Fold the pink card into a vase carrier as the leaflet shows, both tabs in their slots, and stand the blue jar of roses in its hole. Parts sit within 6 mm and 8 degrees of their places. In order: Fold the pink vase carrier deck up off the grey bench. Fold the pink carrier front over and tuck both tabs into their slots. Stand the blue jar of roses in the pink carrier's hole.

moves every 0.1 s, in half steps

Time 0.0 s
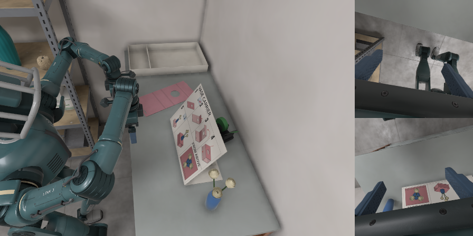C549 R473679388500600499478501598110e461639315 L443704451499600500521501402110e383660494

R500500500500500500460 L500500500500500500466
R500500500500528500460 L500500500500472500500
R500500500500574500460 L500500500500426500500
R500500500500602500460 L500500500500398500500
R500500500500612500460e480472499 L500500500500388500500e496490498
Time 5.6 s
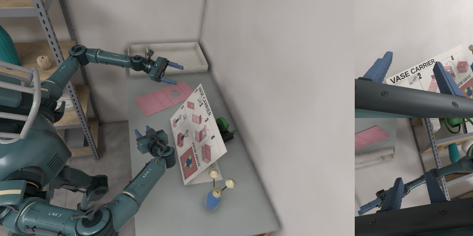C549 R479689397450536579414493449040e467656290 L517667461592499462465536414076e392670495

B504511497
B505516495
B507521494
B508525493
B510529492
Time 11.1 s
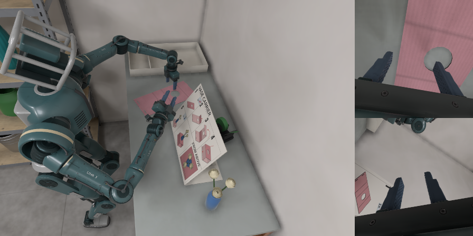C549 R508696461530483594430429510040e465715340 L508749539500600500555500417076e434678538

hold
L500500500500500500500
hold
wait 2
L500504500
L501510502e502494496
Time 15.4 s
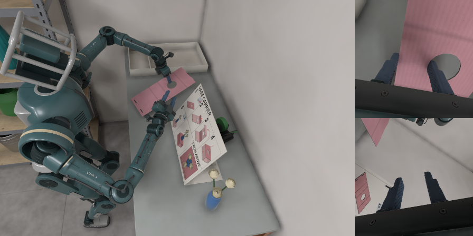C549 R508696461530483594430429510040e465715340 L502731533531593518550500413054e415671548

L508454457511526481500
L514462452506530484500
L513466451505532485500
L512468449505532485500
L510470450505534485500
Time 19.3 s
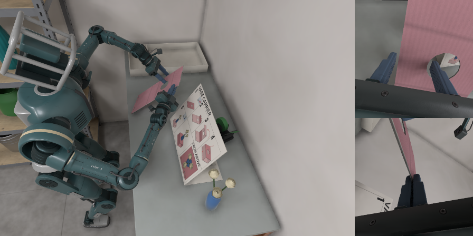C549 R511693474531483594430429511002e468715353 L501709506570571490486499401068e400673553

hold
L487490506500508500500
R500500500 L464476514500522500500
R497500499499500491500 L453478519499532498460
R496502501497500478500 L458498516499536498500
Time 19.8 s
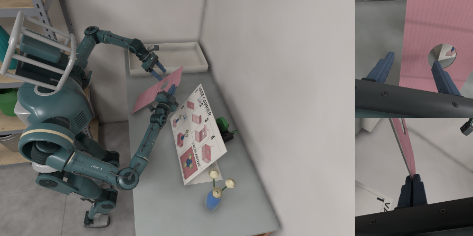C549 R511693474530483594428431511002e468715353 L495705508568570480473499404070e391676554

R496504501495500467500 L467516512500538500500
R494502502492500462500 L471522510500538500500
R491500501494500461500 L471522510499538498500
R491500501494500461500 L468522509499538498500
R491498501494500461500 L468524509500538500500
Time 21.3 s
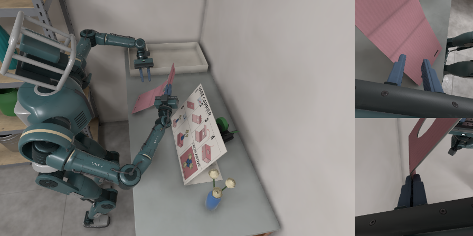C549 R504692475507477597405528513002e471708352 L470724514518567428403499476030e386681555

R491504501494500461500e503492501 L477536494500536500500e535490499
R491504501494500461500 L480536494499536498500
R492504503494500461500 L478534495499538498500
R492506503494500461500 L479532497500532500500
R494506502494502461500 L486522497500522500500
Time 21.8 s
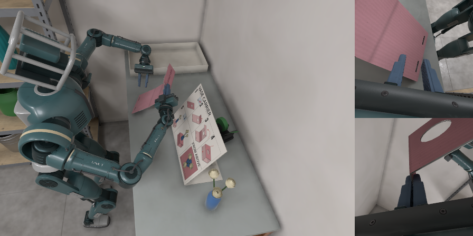C549 R502694476498481598421560511002e472706353 L464733513493567426400500509030e395679554

R494506499495502470500 L492512498500512500500
R497502499497500485500
hold
hold
hold
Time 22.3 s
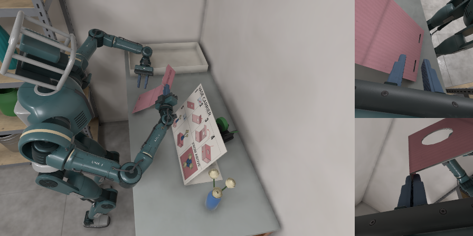C549 R501694476496483598430570510002e472705353 L463735512489567426401500514030e396679554

L513508498500502500500
L526516500500504500500
L533520500500504500500
R500502500499500498500 L531520499
R497502499497500492500 L522518497
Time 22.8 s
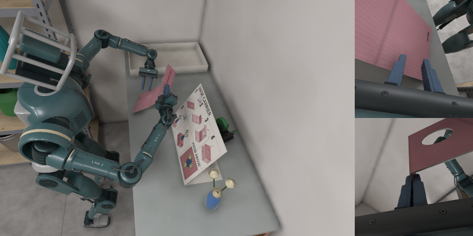C549 R501694476496483598430571510002e472705353 L470739512488566426401500517030e404679552

R494506502497500485500 L515514497
R489510502496500479500 L511514498
R488512503495500474500 L511516498
R487514502496500472500 L509516499
R485516503496500472500 L509516499
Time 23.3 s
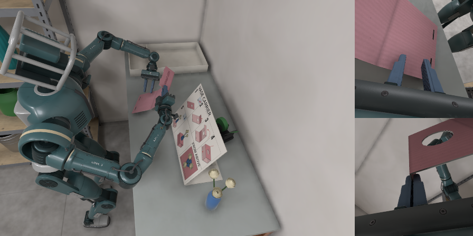C549 R498697476494487599446584507002e472705352 L472743511488566426401500517030e408680551

R483518504496500472500 L509516499
R482518505496500472500 L509518499
R482520505496500472500 L509518499
R482522505496500472500 L507520500
R479526504495500470500 L507520500
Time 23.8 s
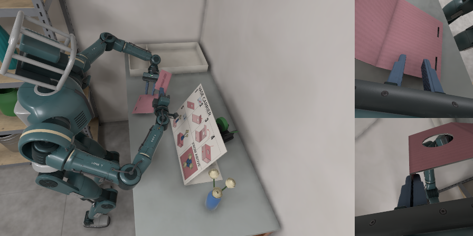C549 R494702477491493599470595504002e471706352 L475747511488566426401500516030e412682550

R476528504495500470500 L506520498
R474528505495500470500 L504522499
R473530506495500470500 L504522499
R470530505495500467500 L503524501500502500500
R467530505495500467500 L502524499
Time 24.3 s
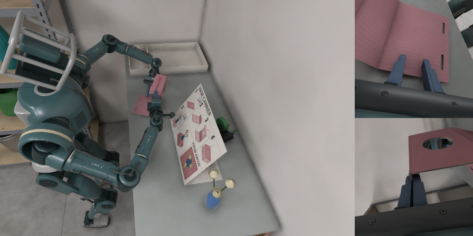C549 R486710478490499599498600500002e470709351 L476753511487566426401500517030e415684549

R463524505493500464500 L502522499
R457516507494498461500 L500516500
R454518506494498461500 L498516504
R454520506493498464500 L497516502
R456522505493498464500
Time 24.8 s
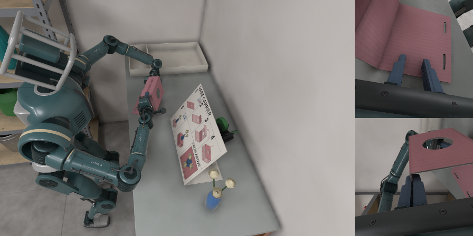C549 R474714480492508599532595495002e472705350 L476754511487566426401501517030e416685548

R456522505494498461500
R457524504493496459500
R460526505494496461500
R462530504494496461500
R466532503494496461500
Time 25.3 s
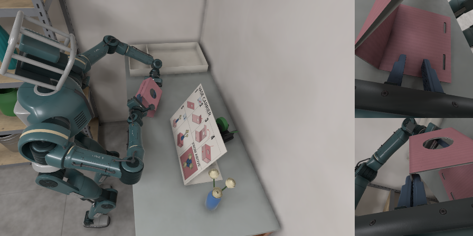C549 R463721481496515599563577490002e475696353 L476754511487565425402500517030e416685548

R471532502493496459500
R477532501493498459500
R481534500494498461500
R484536501494498461500
R487538502494498461500
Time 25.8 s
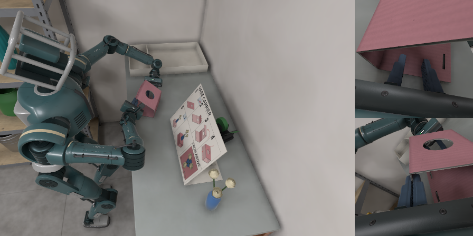C549 R458730482503521598587548487002e476686362 L476754511487565425401501517030e416685548

R490538499493498459500
R493538500491498461500
R496538501491498461500
R500540500492498462500
R503538501492498462500
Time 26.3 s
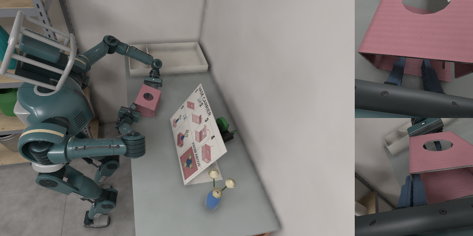C549 R456740482511524597598514485002e476682372 L476754511487565426401501517030e416685548

R503528501495498470500
R503518501495498482500
R502508499497498492500
R500504500498498497500
R500502500
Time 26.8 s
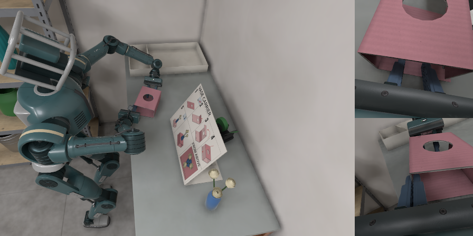C549 R456743482514524596599502485002e475682377 L476754511487566426401500517030e416685548

hold
R500502500
R496510501499498498500
R491518501498498497500
R494518502498498497500
R498516501e499518498
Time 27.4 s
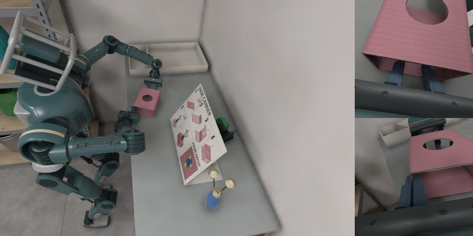C549 R455746482514524596599500485002e475684378 L476754511487566426401500517030e416685548

R500514500e501520490
R500510500e501518487
R500512500
R500514500
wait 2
R502506499
R502498499
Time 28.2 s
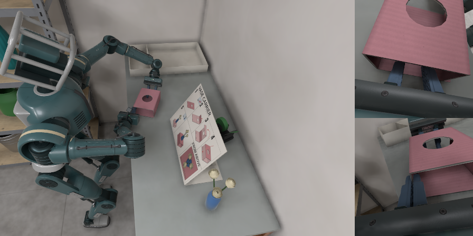C549 R455747482514524596599499485002e475688376 L476754511487566426401501517030e416685548

hold
hold
R499498503
hold
R498500501500498500524
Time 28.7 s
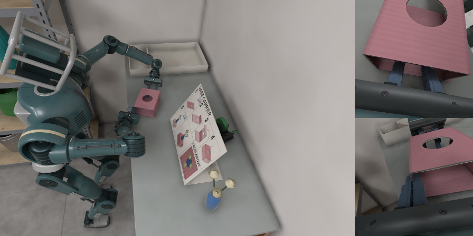C549 R455747482514525596599499485002e475687376 L476754511487566426402500517030e416685548

R498500501
hold
hold
hold
hold
R502500499 L498514504
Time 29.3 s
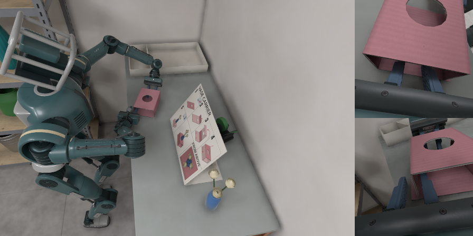C549 R455747482513524596599499486026e475687376 L476754511487566426401500517030e416685548

R500496481 L500504507
R495490460 L502488513500502500500
R493486442 L505466533
R495482429501502502540e504492433 L511450550502500499540
R511480414502516503540e499514400 L522462545513500498540
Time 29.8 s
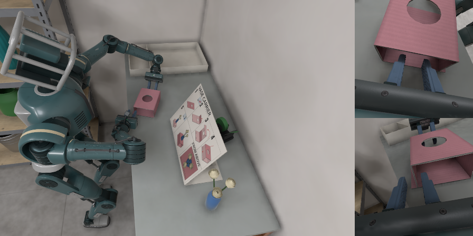C549 R454744470514525596599500486032e476685365 L477748518487566426402500518035e415684549

R533482404506528506540e490534378 L533476529528500499540
R558484402506532506540e479530373 L546468523536500496540
R573488407503532505532e469522379 L551452524534500494540
R578490411502532503500e464510394 L552434514530500495540
R581492409501530502500e460498406 L553422497526498495539
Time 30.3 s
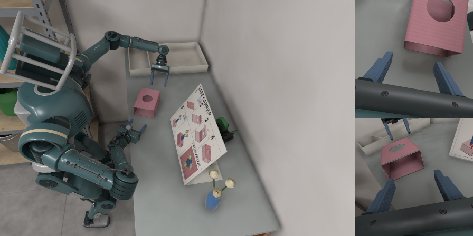C549 R469739445539523589591505459077e470691334 L489737524490584446402499518080e421675546

R581492409500530500500e455498410 L551416483521498496500
R579490408500528500500e448500412 L547418481517500496500
R573492407499528503500 L536438486512500497500
R571490404498528501500 L522462490508500497500
R567488401497528499500 L509482496
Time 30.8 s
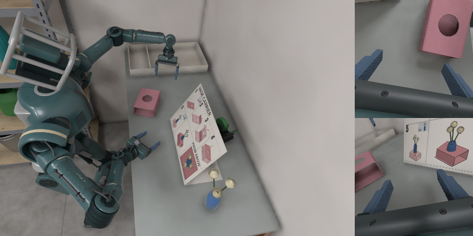C549 R489737420560524576577506437082e457688312 L500718520493591459401500517110e429666540

R563486399497528499500 L502496499502500499500
R558484398498526501500e433492441
R556482396498526501500e432492447 L500502500
R554484393496526501500e438484457
R554482396496524501500
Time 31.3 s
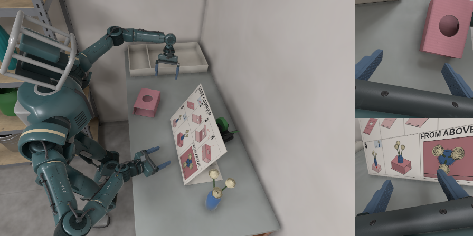C549 R505733393577526559560504420082e440684297 L500718520493591460401500517110e429666540

R552482397497522502500 L500500500
R553480394497522502500
R551482395494520502500
R554482396494520502500
R555484397497520502500
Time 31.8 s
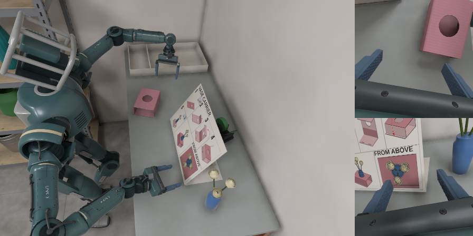C549 R519728365586529542543501410082e426682290 L500718520493591460401500517110e429666540

R556486396497518502500
R561488400498518504500
R562492409498518504500
R553500442498514504500
R539506472498510504500
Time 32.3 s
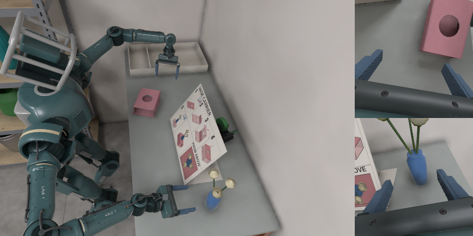C549 R535726341590533527529500404082e424680290 L500718520493591460401500517110e429666540

R522504493
hold
hold
hold
R531512511
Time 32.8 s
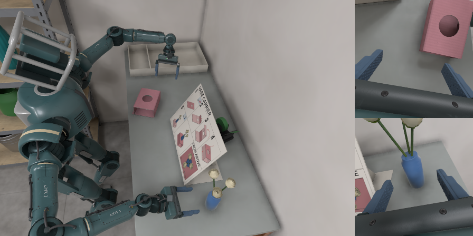C549 R538726340591534525527500404082e427680291 L500718520493591460401500517110e429666540

R563522523
R577530531
R576528529
R571526525500498500500
R565524522
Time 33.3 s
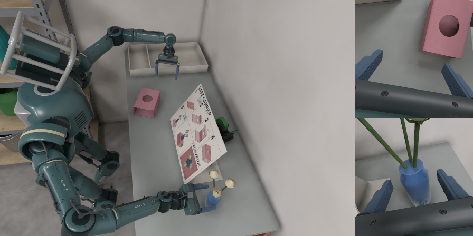C549 R558733347590534526528500404082e445683301 L500718520493591460401500517110e429666540

R549518516
R530510509
R512504504
R503502501
hold
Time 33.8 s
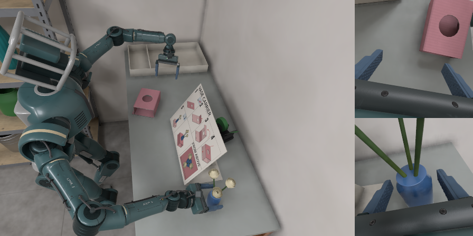C549 R563736349590534526528500404082e451686306 L500718520493591460401500517110e429666540

R500500500500500500467
hold
hold
hold
hold
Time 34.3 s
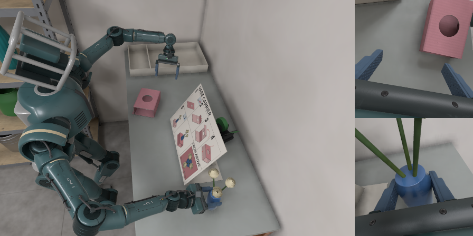C549 R563736349590534526528500404055e451686306 L500718520493591460401500517110e429666540

hold
R500498500
R500486500500500500493
R494470502500502500504
R464454500500506500500
R431448500500508500500
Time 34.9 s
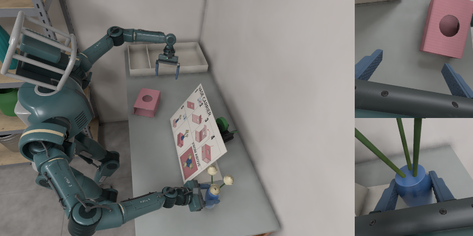C549 R558729349591535523525500403055e449681304 L500718520493591460401500517110e429666540

R410450504
R403454516
R406456528500498500500e433498460
R409454540500494500500e437510465
R415452549500490500500
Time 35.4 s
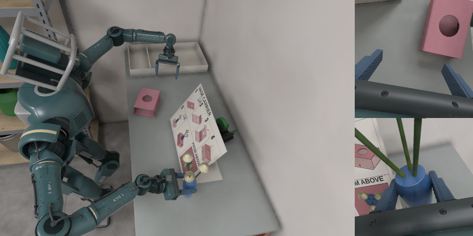C549 R533717355590535524526500403055e432676293 L500718520493591460401500517110e429666540

R420448557499488498500
R427448567499484498500
R438450569502482499500
R465468545502488499500
R488486518
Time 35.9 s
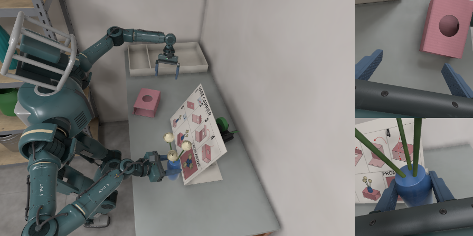C549 R519707369587535534537500407055e426675291 L500718520493591460401500517110e429666540

hold
hold
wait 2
B498502500
B493508500
B485517500
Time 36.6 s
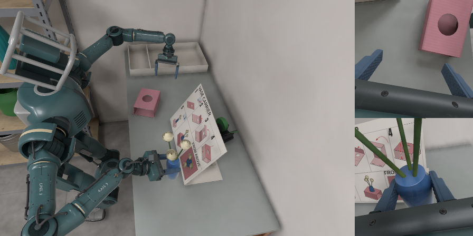C549 R517707371587535535537500407055e425675292 L498718522493591460401500517110e427666541

B478524500
B474529500
B474530500
B475528499
B480523499
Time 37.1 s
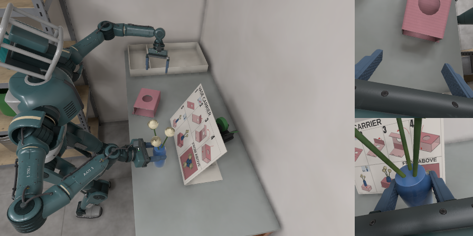C549 R502707384587535534537500407055e410675305 L483718535493591460401500517110e413666554

B486516500
hold
hold
hold
hold
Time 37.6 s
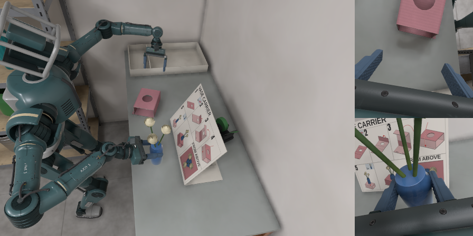C549 R499707387587535535537500407055e407675308 L481718537493591460401500517110e409666557

hold
hold
hold
R500494548500492500500
R498490597500482500500
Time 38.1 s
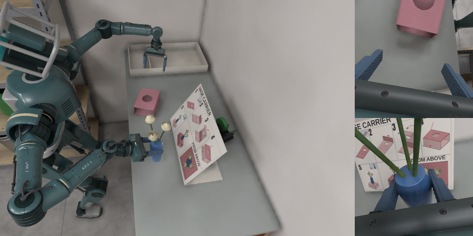C549 R499706393586534538541500409055e409674309 L481718537493591460401500517110e409666557

R492492620500480500500
R487494616502480499500
R484496615502480499500
R483500614500482500500e574480562
R481502613500484500500e571480568
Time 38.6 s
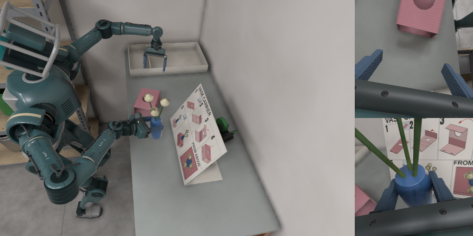C549 R496706424578534552556500417055e430668323 L481718538493591460401500517110e409666557

R479502611500486500500e568486575
R477504611500486500500e563492578
R474506610500486500500e557496584
R472506611500486500500
R473506608500486500500
